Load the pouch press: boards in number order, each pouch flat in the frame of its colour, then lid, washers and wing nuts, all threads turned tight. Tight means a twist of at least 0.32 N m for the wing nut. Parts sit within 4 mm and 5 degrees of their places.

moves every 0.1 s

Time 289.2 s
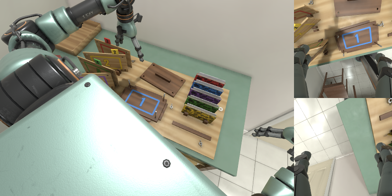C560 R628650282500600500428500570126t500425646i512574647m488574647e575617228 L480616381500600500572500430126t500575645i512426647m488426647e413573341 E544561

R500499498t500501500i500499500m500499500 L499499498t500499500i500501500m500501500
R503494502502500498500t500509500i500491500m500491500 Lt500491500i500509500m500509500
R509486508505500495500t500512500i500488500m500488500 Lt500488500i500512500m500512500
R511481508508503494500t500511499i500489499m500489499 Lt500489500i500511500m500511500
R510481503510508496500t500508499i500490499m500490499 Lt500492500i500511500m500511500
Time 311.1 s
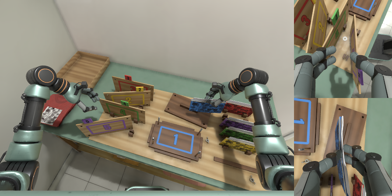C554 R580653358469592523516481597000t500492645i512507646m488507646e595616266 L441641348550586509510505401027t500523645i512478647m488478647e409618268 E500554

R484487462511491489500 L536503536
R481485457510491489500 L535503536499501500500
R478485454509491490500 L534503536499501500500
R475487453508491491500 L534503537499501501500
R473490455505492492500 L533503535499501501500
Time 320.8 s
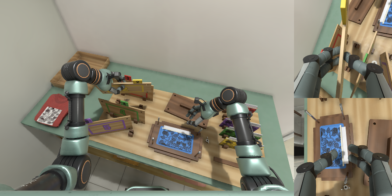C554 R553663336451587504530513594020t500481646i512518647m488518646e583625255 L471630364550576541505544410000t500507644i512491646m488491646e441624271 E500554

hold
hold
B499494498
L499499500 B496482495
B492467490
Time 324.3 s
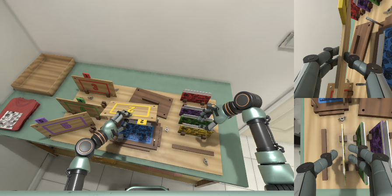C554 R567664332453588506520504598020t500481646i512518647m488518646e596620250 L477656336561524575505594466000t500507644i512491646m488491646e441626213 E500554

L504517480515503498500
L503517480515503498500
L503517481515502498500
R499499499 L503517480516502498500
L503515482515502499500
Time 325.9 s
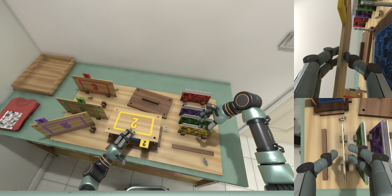C554 R567664332453588506520504598020t500481646i512518647m488518646e596620250 L480671321565490575509599506000t500507644i512491646m488491646e441627216 E500554

L499509498
L499508498499500500500
L499506499
L500502499
hold
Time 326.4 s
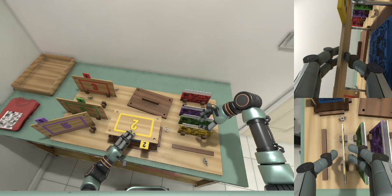C554 R567664332453588506520504598020t500481646i512518647m488518646e596620250 L480675321565490575508599506000t500507644i512491646m488491646e441628218 E500554

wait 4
L499500499
hold
hold
hold
R499506498 L500505500498500500500
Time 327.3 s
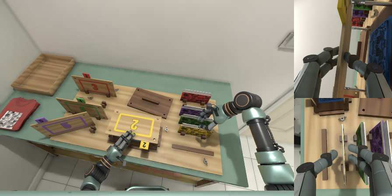C554 R567665332453588506520504598020t500481646i512518647m488518646e596620250 L480676321565490575508599506000t500507644i512491646m488491646e441628218 E500554

R499513498t500503500i500497500m500497501 L500512500496501501500
R499517498500500501500t500504499i500497500m500498500 L500516499495501502500
R499517499t500503500m500498500 L499516499494500502500t500474484i500526485m500524486
R499516499t500501500 L499516499493500502500
R500513499t500504500i500496500m500496500 L500514499492501502500
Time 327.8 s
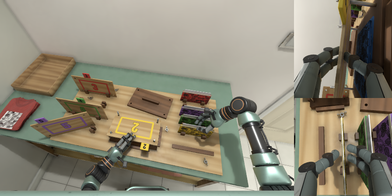C554 R567673332452588505520505598014t500484646i512515647m488515647e593622249 L480684321566501575505600495000t500507644i512491646m488491646e441628220 E500554

R500507499t500505500i500495500m500495500 L500511498488501504500
Rt500505500i500495500m500495500 L500507499485501506500
R499499499t500505500i500495500m500495500 L500505499483500506500
Rt500505500i500495500m500495500 L499504499483500506500
Rt500505500i500495500m500495500 L499503499484500506500
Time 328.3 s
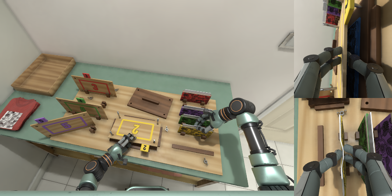C554 R567675332453588505520505598001t500491646i512509647m488509647e592622250 L480689321565528571495594468000t500509645i512493645m488492646e441627216 E500554

Rt500501500i500499500m500499500 L499502500487500504500t500472483i500523487m500524487
Rt500504498i500497498m500497498 L499501499492500502500
Rt500507496i500494497m500495497
Rt500509496i500493497m500494497
Rt500508496 Lt500471482i500521488
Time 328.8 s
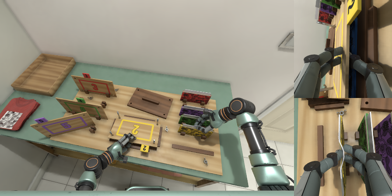C554 R567675332453588505520505598000t500492645i512508647m488508646e592622249 L480690321564536568492591459000t500509646i512494645m488492645e442627214 E500554

Rt500508496i500493497m500493497
hold
R500497499 L500500499t500477487i500516492m500518491
R500489499 Lt500492497i500506498m500507498
R499480498 L499498499t500501500i500499500m500499500
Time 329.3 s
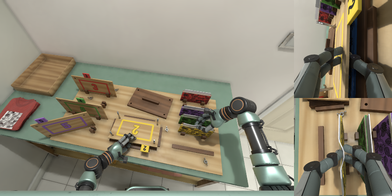C554 R567672332453588506520504598000t500493645i512508647m488508646e593622249 L480690321564536568492591459002t500511646i512493645m488491646e442627214 E500554

R495471496501499500500 Lt500502500i500498500m500498500
R489466492503498499500 Lt500502499i500497500m500497500
R479474486505497499500 L500497499t500503499i500496500m500496500
R472487481507497499500 Lm500497500
R474494482507497499500 L498498495m500499500
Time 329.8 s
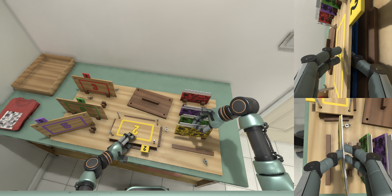C554 R558661326454588511516496599000t500493645i512508647m488508646e594622243 L480689321564536567492591459011t500516646i512489645m488487646e442626214 E500554

R480495486505497500500 L497499491
R489497493 L497500488
L498501489t500499499
R500500499500500500500 L498502490
L498502490
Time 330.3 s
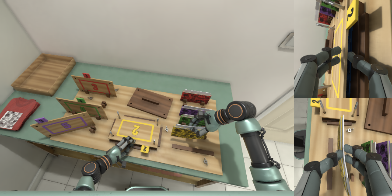C554 R554660324454588513514493599000t500493645i512508647m488508646e591624239 L479690316564536567492591459011t500516645i512489645m488487646e441625210 E500554

L497501488
R499498499 L497500486t500499500
L497499485t500498500
L497498482t500500501i500499500m500499500
L495495478i500498501
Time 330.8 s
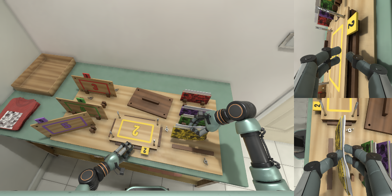C554 R554660324454588513514493599000t500493645i512508647m488508646e591624240 L478690308564536567492591459011t500515646i512488645m488487646e440623205 E500554

L495490474t500505500i500494501m500495501
L496482478t500508500i500490501m500492501
L497475485
L498474493m500495500
L499478498
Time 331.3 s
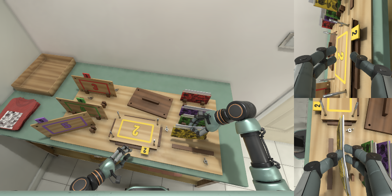C554 R554660324454588513514493599000t500493645i512508647m488508646e591624240 L476680301564536567492591459028t500523646i512479647m488479647e438617195 E500554

L500487500
L500495500
hold
hold
B501503500
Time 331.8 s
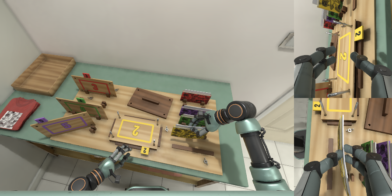C554 R554660324454588513514493599000t500493645i512508647m488508646e591624240 L476677301564536567492591459028t500523646i512478647m488478647e438616193 E500554

B503512500
B505526499
B508540499
B510551499
B512557500
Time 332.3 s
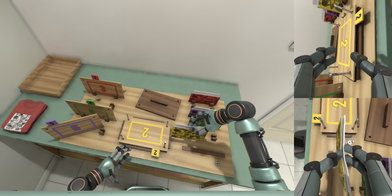C554 R553660324454588513514493599000t500493645i512508647m488508646e592624239 L475677301564536568492591459028t500523646i512478647m488478647e439616193 E500554

B513561500
B513562499
B512559499
B511552499
B509543499
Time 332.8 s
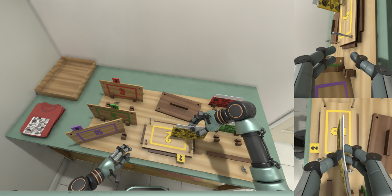C554 R555660324454588513514493599000t500493645i512508647m488508646e595624239 L477677301565536567493591459028t500523646i512478647m488478647e441616192 E500554

B507531499
B504517500
hold
hold
hold
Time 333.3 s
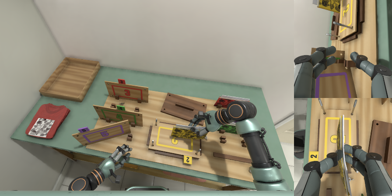C554 R554660324454588513514493599000t500493645i512508647m488508646e591624240 L476677301564536567492591459028t500523646i512478647m488478647e438616193 E500554

hold
hold
hold
hold
hold
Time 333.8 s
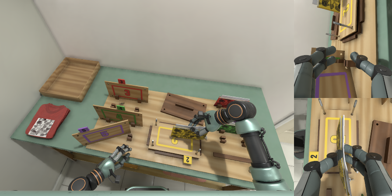C554 R555660324454588513514493599000t500493645i512508647m488508646e592624239 L476677301565536567493591459028t500523646i512478647m488478647e438616193 E500554

hold
hold
R489497492503501499500
R477495484507503498500
R465494476510504498500
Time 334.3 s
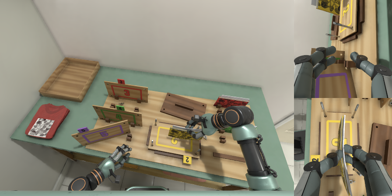C554 R548659320456587519516486598000t500493645i512508647m488508646e587625234 L476677301564536567492591459028t500523646i512478647m488478647e438616193 E500554

R459494471511505498500
R466503473507505499500
R478515482500503500500
R491524499492501501500i500492497m500494498
R501526516487500503500
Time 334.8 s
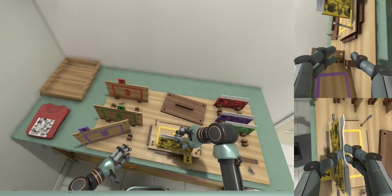C554 R537665314457587523522485596000t500493645i512508647m488508646e564628221 L477677301565536568493591459028t500523646i512478647m488478647e439616194 E500554

R507523527485500504500
R508519531484500504500
R507517531485500503500
R505518529487500502500
R504522525488500502500
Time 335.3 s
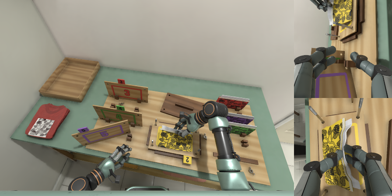C554 R539676328452588499522512597000t500492645i512507647m488508647e568630247 L476677301564536567492591459028t500523646i512478647m488478647e438616193 E500554

R504525523488500503500
R505525519487501503500
R504521514489501502500
R502513507493500501500
hold
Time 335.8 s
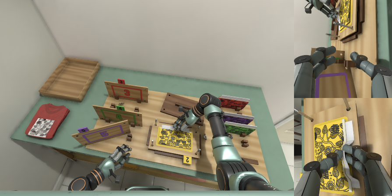C554 R541686335448584484521531593000t500492645i512508647m488508646e568625266 L476677300564536567492591459028t500523646i512478647m488478647e438616192 E500554

hold
hold
hold
hold
R501500500500502500500
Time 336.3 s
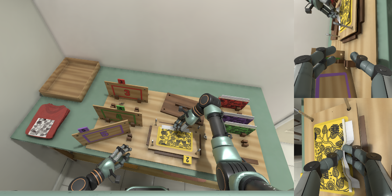C554 R541686335448584484521531593000t500492645i512507647m488508646e568625266 L476677301564536567492591459028t500523646i512478647m488478647e438616193 E500554

R501500499500503500500
hold
R500500498
hold
hold
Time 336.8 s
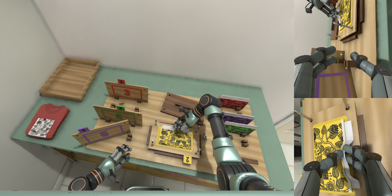C554 R541687335448584485523531592000t500492645i512508647m488508646e568626265 L476677301564536567492591459028t500523646i512478647m488478647e438616193 E500554

Rt500506498i500494497m500496498 L491490501501506504500
Rt500502499i500498499m500499499 L481480503501512509500
R499499499t500499500i500501500m500501500 L470471506501518514500
Rt500498500i500502500m500502500 L464467508502521516500
Rt500497500i500503500m500503500 L461467508502522516500
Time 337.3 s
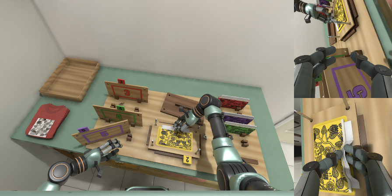C554 R541687335448584485523531592002t500491645i512510647m488509646e568626265 L463665303572549550463587467028t500523646i512478647m488478647e415614198 E500554

Rt500496500i500504500m500505500 L462470508502521516500
R501498502t500494500i500505500m500505500 L463473508502520516500
R503495507 L462474508502521516500
R504491512502500500500 L460475508502522516500
R503478509506500499500m500501500 L455477509502523517500
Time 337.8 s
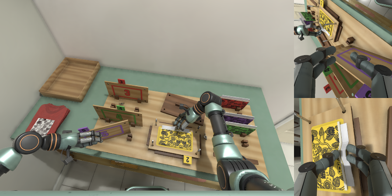C554 R542684338448584487523529593013t500484645i512515647m488514646e569625267 L443653307569568524432572490028t500523646i512478647m488478647e376594220 E500554

R502464504512501497500t500497500i500503499m500503500 L451478510502524519500
R504456501514501496500t500496500m500504500 L448479509502525520500
R507457502513501496500t500497500m500503500 L449482508502525519500
R508465504511501497500 L448485509502526519500
R507475503508501498500 L447487510503526520500
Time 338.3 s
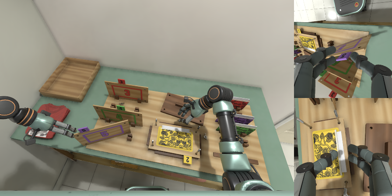C554 R545664341454588507526506596020t500481645i512518646m488518646e572627260 L415644312546589499415544529028t500523646i512478647m488478647e364574238 E500554

R504487502 L448490510502525520500
R502495500501500499500 L447492510502525520500
L448495510502525520500
L447496508502525520500
L450498507502525519500
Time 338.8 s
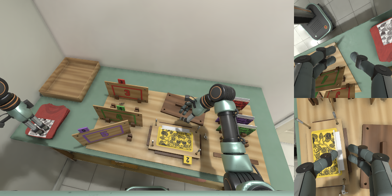C554 R545662341455589509527504596020t500481645i512518646m488518646e573627258 L386641318511599490427514567028t500523646i512478647m488478647e367583244 E500554

L452499507502524519500
L460500506502520516500
L472500504501514512500
L486500502501507507500
L496500500501503503500
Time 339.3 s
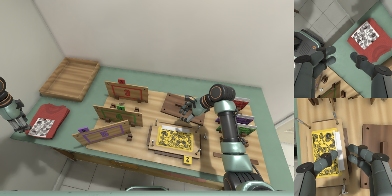C554 R545662341455589509527504596020t500481645i512518646m488518646e573627259 L370641321488599493446500584028t500523646i512478647m488478647e369585246 E500554

L500499498
hold
hold
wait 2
L502499499
R502499500
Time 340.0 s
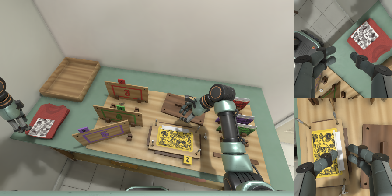C554 R545662341455589509527504596020t500481645i512518646m488518646e573627259 L370641321487599493446499584028t500523646i512478647m488478647e368585246 E500554

hold
hold
hold
B500500498
B500498490
B500494478
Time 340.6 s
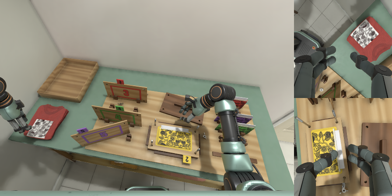C554 R546662342455589509527504596020t500481645i512518646m488518646e573627260 L370641321488599493446499584028t500523646i512478647m488478647e369585245 E500554

R502500499 L503498499 B499491465
B499488452
B499486442
L502498498 B499484434
B498482428
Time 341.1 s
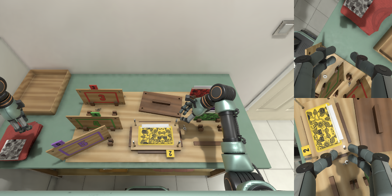C554 R546662342455589508527504596020t500481645i512518646m488518646e571627261 L370641321487599493446499584028t500523646i512478647m488478647e367585242 E500554

B498481422
B498481422
B498481420
B498481423
B498482425
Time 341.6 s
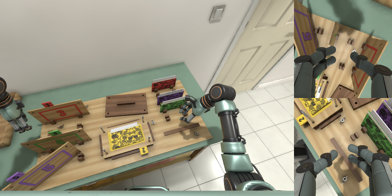C554 R546662341455589509527504596020t500481645i512518646m488518646e571627261 L370641321487599493446499584028t500523646i512478647m488478647e367585242 E500554

B499484433
B499486442
B499488451
B499490461
B500494475
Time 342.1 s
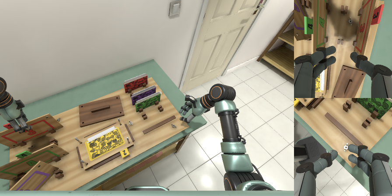C554 R545662342455589509527504596020t500481645i512518646m488518646e571627259 L370641321487599493446499584028t500523646i512478647m488478647e367585244 E500554

B500497488
hold
hold
hold
hold
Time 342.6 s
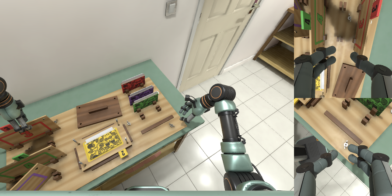C554 R546662342455589509527504596020t500481645i512518646m488518646e573627259 L370641321487599493446499584028t500523646i512478647m488478647e369585246 E500554

hold
L492499501498501504500
L480501503496501508500
L469503506494502511500
L461504508492502513500
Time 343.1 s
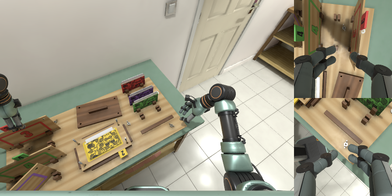C554 R546662342455589509527504596020t500481645i512518646m488518646e573627259 L360642323476596487448499586028t500523646i512478647m488478647e373592250 E500554

L460504508491502514500
L462504507491503515500
L470503505493503513500
L479501503495502510500
L489499501
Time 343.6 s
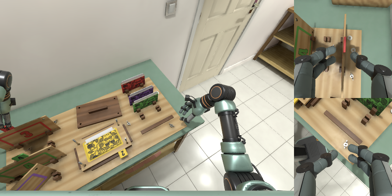C554 R546662342455589509527504596020t500481645i512518646m488518646e573627258 L343644326457587476451500587028t500523646i512478647m488478647e382601261 E500554

hold
L499499499500500501500
hold
hold
L501508499
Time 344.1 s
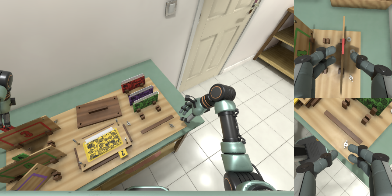C554 R546662342455589509527504596020t500481645i512518646m488518646e573627259 L343645326456587476452500587028t500523646i512478647m488478647e383601262 E500554

L500518499t500495500i500504500m500504500
L500527499t500495498i500503499m500503499
L501530499t500485495i500511497m500511497
L501532499t500496499i500502500m500502500
L501531499t500488496i500509498m500509498
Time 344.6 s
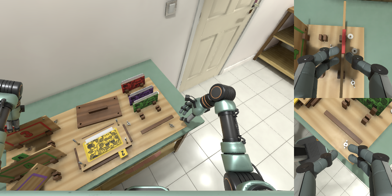C554 R546662342455589509527504596020t500481645i512518646m488518646e573627259 L342660326456587476451500587012t500513643i512485645m488485645e388606263 E500554

L501526499t500505502i500497501m500497501
L501522499i500498501m500498501
L501513499t500508503m500496502
hold
hold
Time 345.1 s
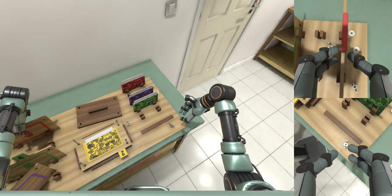C554 R546662342455589509527504596020t500481645i512518646m488518646e573627259 L342668326456587476451500587018t500518645i512484646m488483647e391608265 E500554

L501498498t500497500i500503500m500504500
Lt500495500i500504500m500505500
Lm500506500
Lt500496500i500504500m500506500
Lt500496500i500504500m500506499
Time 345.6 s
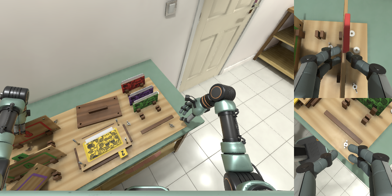C554 R546662342455589509527504596020t500481645i512518646m488518646e573627259 L342668326456587476452500587007t500512645i512488646m488490647e391608264 E500554

Lt500496500i500504500m500506499
Lt500501500i500504500m500501500
Lt500501500i500504500
Lt500498499i500500499m500502499
Lt500485494i500507497m500510496
Lt500475487i500516492m500519491
